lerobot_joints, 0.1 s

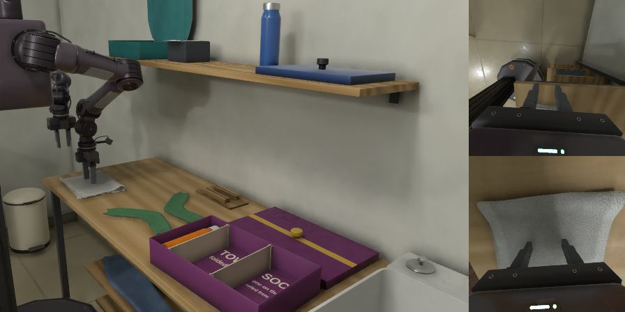R joints 76 -6 -123 93 -59 -15 8, 287 60 32, 0 0 -100, 0 -100 0, 60. L joints 69 84 -102 130 -65 -22 40, 277 313 121, 0 0 -100, 100 -2 0, 31. Torso joints 842. Base. Camera -304 -1539 607, 62 73 -28, 77 -64 2
{"right_j1.pos": 76.3, "right_j2.pos": -5.6, "right_j3.pos": -123.0, "right_j4.pos": 92.5, "right_j5.pos": -58.6, "right_j6.pos": -15.2, "right_j7.pos": 7.8, "right_grip.pos": 54, "left_j1.pos": 68.8, "left_j2.pos": 84.2, "left_j3.pos": -101.8, "left_j4.pos": 129.9, "left_j5.pos": -64.8, "left_j6.pos": -22.3, "left_j7.pos": 39.6, "left_grip.pos": 29, "t1.pos": 841.7, "forward.pos": 0.0, "left.pos": 0.0, "turn_left.pos": 0.0}

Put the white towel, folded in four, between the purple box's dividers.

{"right_j1.pos": 74.8, "right_j2.pos": -6.0, "right_j3.pos": -124.2, "right_j4.pos": 90.6, "right_j5.pos": -57.2, "right_j6.pos": -15.8, "right_j7.pos": 6.6, "right_grip.pos": 54, "left_j1.pos": 68.8, "left_j2.pos": 84.2, "left_j3.pos": -101.8, "left_j4.pos": 129.8, "left_j5.pos": -64.7, "left_j6.pos": -22.3, "left_j7.pos": 39.6, "left_grip.pos": 29, "t1.pos": 841.7, "forward.pos": -0.1, "left.pos": 0.0, "turn_left.pos": 0.0}
